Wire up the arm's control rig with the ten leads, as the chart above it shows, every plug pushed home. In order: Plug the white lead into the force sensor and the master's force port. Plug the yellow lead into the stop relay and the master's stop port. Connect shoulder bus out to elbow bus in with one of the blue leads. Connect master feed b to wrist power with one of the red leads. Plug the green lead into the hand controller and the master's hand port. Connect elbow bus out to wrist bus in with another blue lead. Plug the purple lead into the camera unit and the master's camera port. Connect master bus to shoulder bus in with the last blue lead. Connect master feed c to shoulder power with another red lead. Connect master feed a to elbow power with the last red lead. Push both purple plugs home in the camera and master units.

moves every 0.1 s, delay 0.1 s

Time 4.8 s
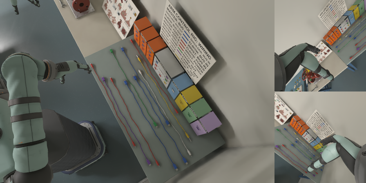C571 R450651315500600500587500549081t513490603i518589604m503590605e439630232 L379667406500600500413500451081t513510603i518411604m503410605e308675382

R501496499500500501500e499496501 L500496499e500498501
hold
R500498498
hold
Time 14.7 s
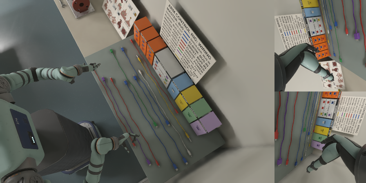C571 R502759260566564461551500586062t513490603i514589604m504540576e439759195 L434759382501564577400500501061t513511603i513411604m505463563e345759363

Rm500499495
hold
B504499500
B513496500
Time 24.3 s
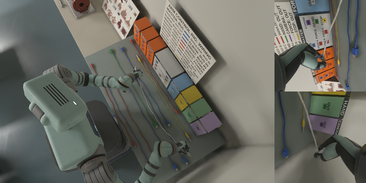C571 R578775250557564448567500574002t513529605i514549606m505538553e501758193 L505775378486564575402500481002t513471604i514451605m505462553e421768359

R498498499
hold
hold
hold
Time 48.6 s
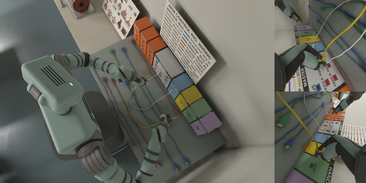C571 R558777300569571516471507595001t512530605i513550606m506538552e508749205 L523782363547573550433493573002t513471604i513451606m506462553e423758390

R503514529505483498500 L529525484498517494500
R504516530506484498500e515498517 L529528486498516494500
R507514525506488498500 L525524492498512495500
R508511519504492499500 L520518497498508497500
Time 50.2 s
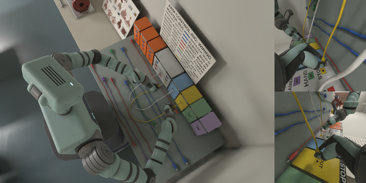C571 R567787319565567536451500587001t512530605i513550606m506538552e518747219 L544798359562570536451500587003t513472605i513450605m506463556e440751390

R504498503 L504499503
R502498502 L503498502
R502498502 L502498501
hold
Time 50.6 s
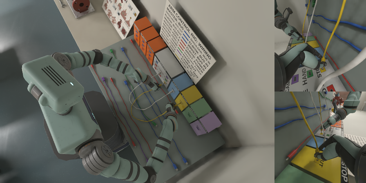C571 R568787320565567536452500587001t512530605i513550606m506538552e519747221 L546799360562570536450500586003t513472605i513450605m506463556e441751390

hold
hold
R501498501t503517493i503483493m500500501 L501498502t501490497i501509497
R504499502499499500500t504523490i505478489 L503498503501501500500t501489497i501510497m500500499
R505499503i505477489 L505499504t501489496m500500498
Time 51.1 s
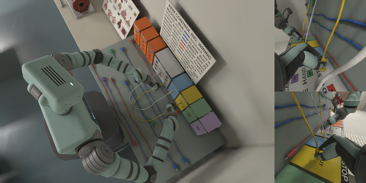C571 R569787321565567536451500587001t512530605i513550606m506538553e520747222 L546798361562570536450500587002t513471605i513451605m506463556e442750390

R505498503499499499500t503523490 L505499504501501500500
R506498504499499499500 L505498504501501501500t501488496i502512496m500500498
R507499504499499499500 L507499505501501501500t500486495i502514494
R508500504499499500500 L508499506501501500500t500484494i503516493
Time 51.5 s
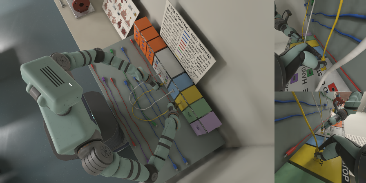C571 R571786322565567536450502586001t514530605i513549605m506538553e522745224 L548798362562570536451498587002t514471604i513451605m506462553e445748391

R508499505499499500500 L507499506501501500500t500482493i503518492
R509499505499499499500 L508499507501501501500t501479492i504519492
R511499505499499499500 L509500507501501501500t500477490i503521490
R512500506499499499500 L511500508501501501500
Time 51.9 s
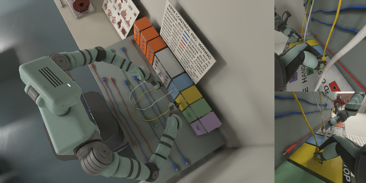C571 R573786323565567536448504585001t516530605i513549605m506538553e523744226 L550798363562570536453496588001t515470604i513451605m506463553e448745392

R511501506t498523490m500500499 L511501508501501501500
R508501504499500500500 Lt499478491i503522490
Rt500524489i504478490
hold
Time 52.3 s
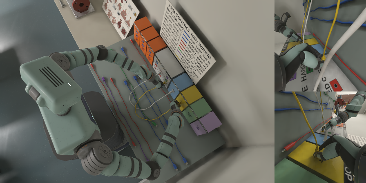C571 R575786324564567536447505585001t516530605i513549605m506538552e525743228 L552798365562570536454495589001t516470604i515451605m506463553e451742392

R505500503500501500500
R502500501502503501500 L501500500498497499500
R498499499504505502500 L498499498496495497500
R497499499503504502500 L497499498497496498500
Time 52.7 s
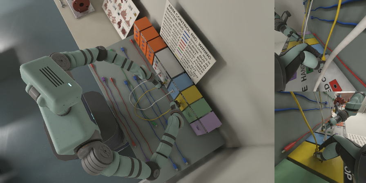C571 R575786324565567536450502587001t515530605i514549605m506538552e524744227 L552798364562570536451499587001t514470604i515451605m506463553e448745391

R497499499 L497499498
hold
Lt500481492i502519491
L498498499t501479491i503521490
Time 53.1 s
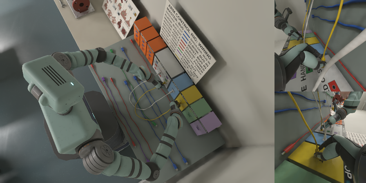C571 R575786324565567536452500588001t514530605i514550605m506538552e523745226 L552798364562570537450499586001t513470604i515451605m506463553e447746390

Rt503523490 Lt502478490i503522489
Rt502518493i502482493 Lt501483494i501517493
Rt501506498i501494498 Lt501494498i502506498
Rt500499500i501500500 Lt501500500i502500500
Rt500499500i501501500 Lt501501500i502499500
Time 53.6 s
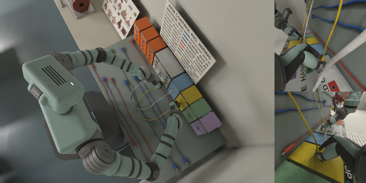C571 R574786323565568536452500588001t513530605i513550606m506538552e523745226 L551798364562570537450499586001t512471604i513451605m506463553e447747390

Rt500498500i500502500 Lt501502500i501498500
Ri500502500 Lt500502500i500498500
Rt501494500i500505500m500500502 Lt500505500i500494500m500500501
Rt500492500i500508500m500499505 Lt500508500i499493500m500501505
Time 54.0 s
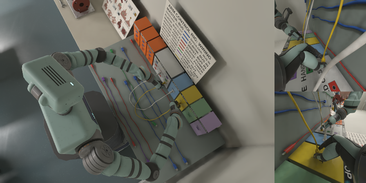C571 R574786323565568535452500588005t513527605i514553606m506538552e523745226 L551798364562570536450499586006t512474605i515448606m506463553e447747390

Ri499506500m500499507 Lt500506500m500502506
Rm500499506 Li498496500m499501506
Rm499500505 Lm499500505
hold
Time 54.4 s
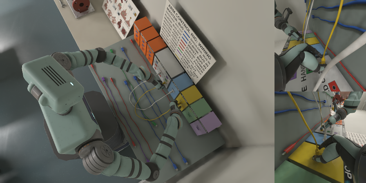C571 R574786323565568535452500588015t513520605i513559606m506536560e523745226 L551798364562570536450499586015t512480605i513441606m505464560e447747390

hold
Rm500500501
R497498499m500500501 L497498499
R491494495 L490493494
R483489491 L481486489
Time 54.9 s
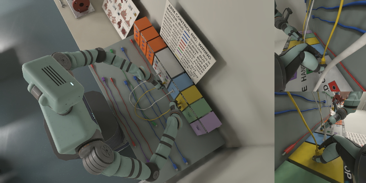C571 R573786322565568535452500588016t513520605i513560606m505536562e522745224 L550797363562570536450499586016t512480605i513440606m505464562e445748391

R475484487 L473477486
R470480484 L469469484
R469478483 L468464484
R471477482e487499476 L470463486
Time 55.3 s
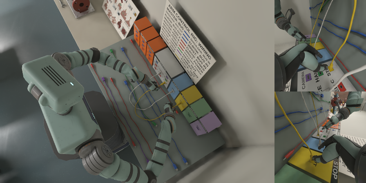C571 R563779317565567535452500588016t513520605i513560606m505536562e519745216 L539787357562569537450499586016t512480605i513440606m505464562e437751393

R473476481 L471462488
R475476482 L472462490
R480478484 L476467493e491499506
R485483488 L482475495
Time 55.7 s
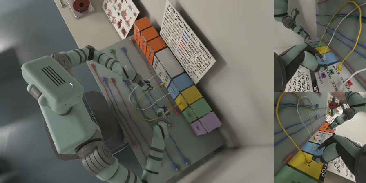C571 R551769309565567535452500588016t513520605i513560606m505536562e514743206 L527771352562569536450500586016t512480605i513440606m505464562e430751396

R491491493 L490486497500500500500
R497496498
hold
hold
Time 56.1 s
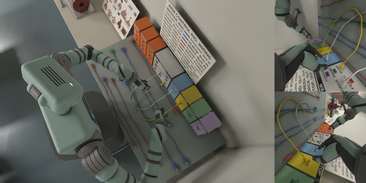C571 R549766306565568535452500588016t513520605i513560606m505536562e513741202 L523766351562569536450500586016t512480605i513440606m505464562e429750397

hold
hold
B497502500
B488509500
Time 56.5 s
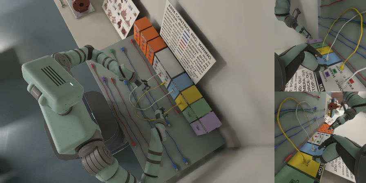C571 R549766306565568535452500588016t513520605i513560606m505536562e513741202 L523766351562569536450500586016t512480605i513440606m505464562e429750397

B476518500
B466526500
B459531500
R494496501500500499500 B456532500
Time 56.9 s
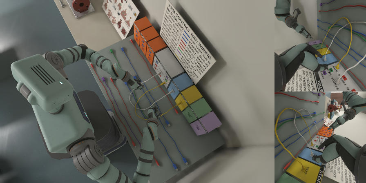C571 R535766308564568536452500588016t513520605i513560606m505536562e501741203 L509766352562570536450499586016t512480605i513440606m505464562e416751399

B458531501
R504501499 L504500499 B464526501
B474519500
B486510500
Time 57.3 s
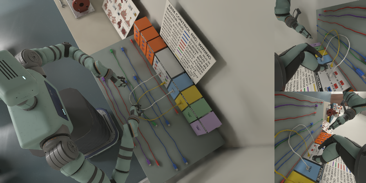C571 R512765311565567536451501587016t513520605i513560606m505536562e480741206 L486766356563569536450500586016t512480605i513440606m505464562e395750402

hold
hold
hold
hold
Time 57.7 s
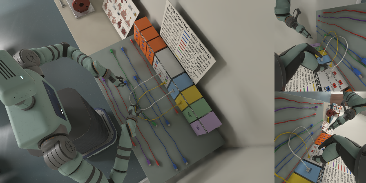C571 R512767311564568536452500587016t513520605i513560606m505536562e475741207 L486767356562570537450499586016t512480605i513440606m505464562e391750402

hold
hold
hold
hold
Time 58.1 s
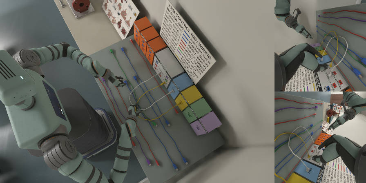C571 R510766311565567536451500587016t513520605i513560606m505536562e475741206 L485766356562569537449500586016t512480605i513440606m505464562e390750402

R501499500500501500500 L500499501500499500500
R505500498499504500500 L499500510500496500500
R510500497498509501500 L497501520500491500500
R517501496498514502500 L496502531501486500500
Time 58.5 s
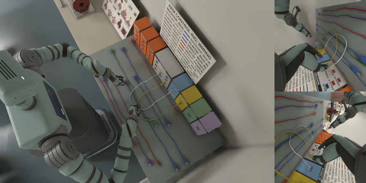C571 R513767310566568530458501591016t513520605i513560606m505536562e475742208 L485767360559570541444500583016t512480605i513440606m505464562e388751402

R522502496497517502500 L497502539501483499500
R523503496496518501500 L498503542501482499500
R524502495496519501500t500499500 L498504543502481500500
R525502495497519502500 L497504542502481500500
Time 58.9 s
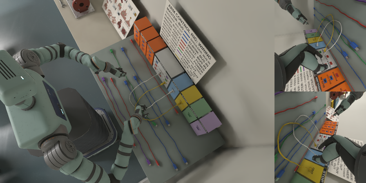C571 R523769308569571512479505598016t513520605i513560606m505536562e475746212 L484768376549569554426499568016t512480605i513440606m505464562e384752402

R525503495497519502500 L497503542501481499500
R524502494496519501500 L498503543501481499500
R524502494496519501500 L498503542501481500500t501501500
R524503495497519501500 L498503541502481500500
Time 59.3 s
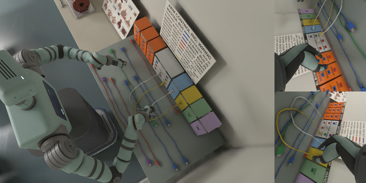C571 R534770305567573488507509599017t513519605i513560606m505536562e476749221 L482770396532568566410499544016t512480605i513440606m505464562e381754401

R523504496498518500500 L498505539502481500500t500501500
R520505496499518498500 L498506534502481500500
R518507496499519497500 L499507530502481499500i500499500
R516508496500519496500 L499507528501481499500
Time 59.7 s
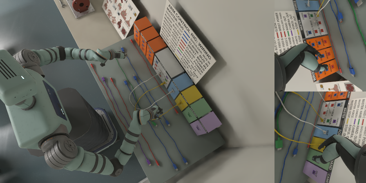C571 R544773302561573468534512593017t513519605i513560606m505536562e478752230 L481773412512567574402498517016t513481605i513440606m505464562e382756399

R515508497500518495500 L499508527501481500500
R515508498500518494500 L499508527502482500500m500500501
R516508497500519494500i500501500 L500508527502482500500
R515508497500518495500 L500509527501481499500
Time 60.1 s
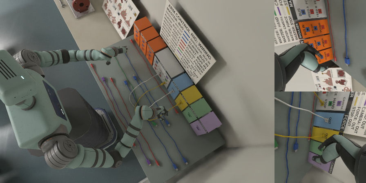C571 R551778301554569452560508580017t513519605i513560606m505536562e476756240 L480778425491566575401498489017t513481605i513439606m505464562e388758394

R515509497500518495500 L500509525501482499500
R513513497500516495500 L499513521501484500500
R509518499500514496500 L500517516501486500500
R505523500501511496500 L500523508501489500500
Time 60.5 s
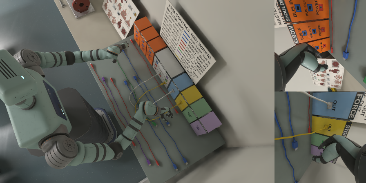C571 R557784299545566439579504562017t513519605i513561606m505536562e476756250 L479784436472565571407499464017t513481605i513439606m505464562e396757391

R501527499501509497500t500499500 L500527502501491500500t500501500
R499524499500506498500 L500524499501494499500
R499518500500504499500 L500517499501496499500
R499509500500502499500 L499509499500498500500
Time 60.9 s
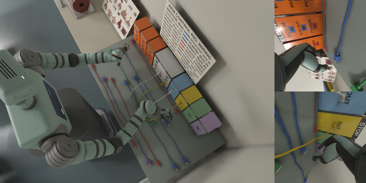C571 R558795299539565434586501552018t513518605i513561606m505536562e475756257 L479795437464564568412500453018t513482605i513439606m505464562e401757387

R499502500
hold
hold
R499505499t500501500i500499500 L499505500t500499500i500501500
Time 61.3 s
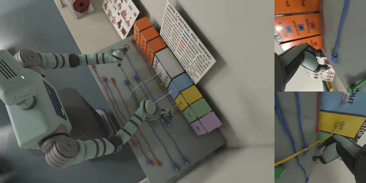C571 R558796299539564434586500551018t513518605i513561606m505536562e475756259 L479796437463564567412500452018t513482605i513439606m505464562e402757386

R498512499t500502499i500497499 L499512500
R498514500500501500500t500502500i500498500 L499514499t500495499i500505499m500499499
R498514500 L499514499t500499500i500501500m500499500
R498511499 L499512500t500499500i500501500
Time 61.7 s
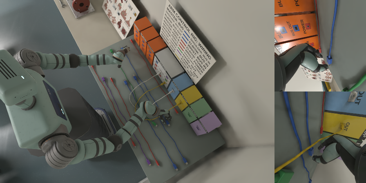C571 R558803299538564433587500550015t513520605i513559606m505536562e475756261 L479803437463564567412500452014t513479604i513442605m505463562e404757385

R499508499 L499508499
R499506499 L498505499
R499504500 L499504499
L499502500
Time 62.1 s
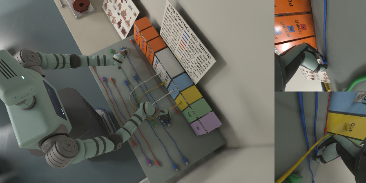C571 R558807299538564433587500550015t513520605i513559606m505536562e475756262 L479807437463564567412500452015t513480604i513441605m505463562e405757385

hold
R499499499
Rt500505500i500493500 Lt500495500i500505500
hold
Rt500505500i500493500 Li500506500
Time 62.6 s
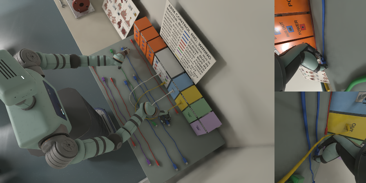C571 R558807299538564434587500550010t513523605i513555606m505536562e475756262 L479807437463564567412500452011t512477604i513444606m505463562e405757385

Rt500506500i500492500 Lt500496500i500506500
Rt500505500i501492500 Lt500496500i500506500
Rt501503499i501495498 Lt500496500i501507500
Rt501510498i502489497m500500499 Lt501498499i501505498
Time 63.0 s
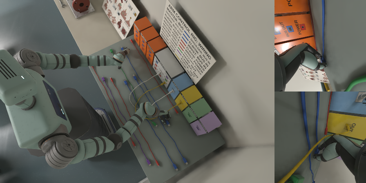C571 R558807299538564434587500550006t512525605i513551607m505536562e475756262 L479807437463564567412500452007t512474605i513447606m505463562e405757385

Rt501514496i502485495m500500497 Lt501494498i502508497m500500498
Rt501513497i502487496 Lt501489496i502512495m500500497
Rt501511497i502488496m500500497 Lt501492498i501507498
Rt501509498i502490497m500500497 Lt501491497i501508497m500500497
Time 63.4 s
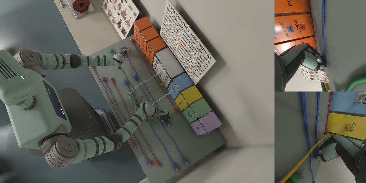C571 R558807299538564434587500550005t512526605i513550606m505537560e475756262 L479807437463564567412500452005t513474604i513449605m505463560e405757385

Rt501510498i502489497 Lt501495499i501505499
Rt501512497i502488496m500500497 Li501504499m500500497
Rt501513497i502487496
Rt501514496i502486495m500500498 Li501506498m500500498
R498493499m500500498 L499493499t501492498i501507498m500500498e499499504
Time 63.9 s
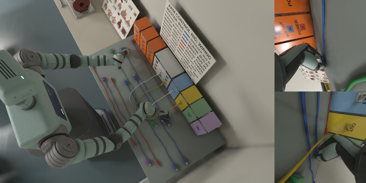C571 R558807299538564434587500550005t512525605i513550606m505537556e475756262 L479807437463564567412500452006t513474604i513449606m505463557e405757385

R496483498t501512496i502488496m500500498 L497483497t501491497i501508497m500500498e493501505
R490473495500498500500t501509497i502491497m500501499 L491474493500501500500t500494499i500505499m500500498
R480468490500497500500t501510497i502490497 L482468487500503500500m500500499
R470467486500497500500t501511497i502489496e483514471 L473467481501504500500t500494498i501506498
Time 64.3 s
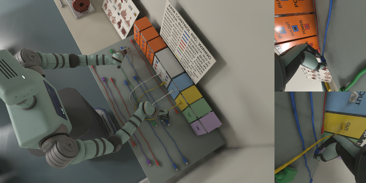C571 R556801298539565434586500551005t512525605i513550606m505537554e473758257 L478801436464565567412500453006t513474604i513449605m505463555e400758386

R464469484499496499500t501513497i501488496 L467469477501504500500t500493498i501508498
R460474483499494499500t501514497i501487496 L464473475500505500500t501492497i502509497m500500499
R459477481499494500500t501515496i502486495m500500499 L462477475500506501500t501490497i502510497e460511494
R457480480499493500500t502515496i503484495 L461480474501507501500t501489497i502511496e459508495
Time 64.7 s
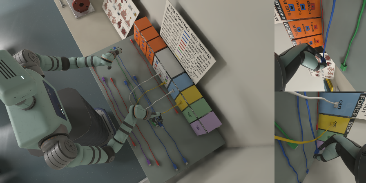C571 R539787291545565439581499559005t512526605i513550606m505538554e460766240 L463787425470565570408500461006t513474604i513449606m505463554e379766383

R456483481499492500500 L460483472501508501500m500500499e457506493
R456484481499492500500m500500499 L460484472500508500500e457503492
R456484480499492500500 L460484472500508500500i501510497e457500493
R460486482500492500500 L464486475501508501500
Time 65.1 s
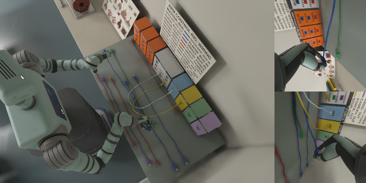C571 R522780284552565444574500567005t512526605i514550607m505538553e450768229 L448780414479565573404500472005t513474604i514449605m505463553e364767381

R468488486500494500500 L471488480501506501500
R479492491499497500500 L481492487500503500500
R491497496499499500500 L493497495500501500500
Rt501513496i501486495 L499499499t501492498i502509497
